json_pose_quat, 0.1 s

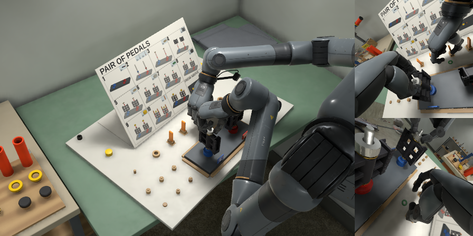R 548 -65 55, -1 0 -100, -17 99 0, 15, tips 17 24 108, 26 68 109, 6 44 75, -13 40 67. L 447 26 150, 0 0 -100, -94 -33 0, 15, tips 16 -29 123, 25 -62 125, 6 -60 124, -13 -40 63. Base. Camera -31 740 1045, 46 -54 -71, -76 -66 0
{"right": {"position": [0.548, -0.065, 0.055], "rotation": [0.004, 0.085, -0.996, 0.000], "gripper": 0.015, "thumb": [0.017, 0.024, 0.108], "index": [0.026, 0.068, 0.109], "middle": [0.006, 0.044, 0.075], "ring": [-0.013, 0.040, 0.067]}, "left": {"position": [0.447, 0.026, 0.150], "rotation": [0.001, 0.816, -0.578, 0.001], "gripper": 0.015, "thumb": [0.016, -0.029, 0.123], "index": [0.025, -0.062, 0.125], "middle": [0.006, -0.060, 0.124], "ring": [-0.013, -0.040, 0.063]}, "base": [0.000, 0.000, 0.000]}

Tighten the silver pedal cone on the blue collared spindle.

{"right": {"position": [0.549, -0.065, 0.055], "thumb": [0.018, 0.024, 0.108], "middle": [0.006, 0.043, 0.075]}, "left": {"position": [0.447, 0.026, 0.145], "rotation": [0.001, 0.811, -0.585, 0.001], "gripper": 0.000, "thumb": [0.019, -0.047, 0.118], "index": [0.024, -0.052, 0.122], "middle": [0.006, -0.054, 0.121], "ring": [-0.013, -0.040, 0.061]}}
